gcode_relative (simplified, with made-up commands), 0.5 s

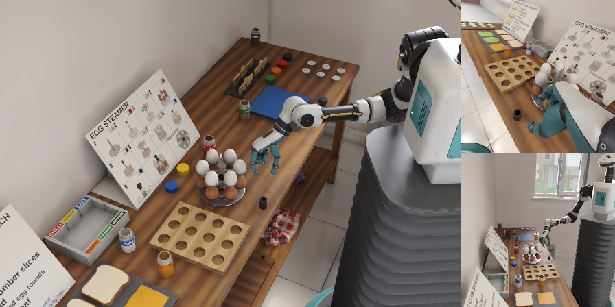R 387 -273 115, 0 40 -92, 100 1 0, 25, tips 15 19 125, 15 74 126, 7 44 74, -10 40 66, -21 39 60. Base. Camera 540 918 1268, -3 -74 -67, -100 5 -1

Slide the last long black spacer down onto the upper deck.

G91 G1 X-1.0 Y5.7 Z-17.9 A2.0 B0.3 C0.0 S24.2
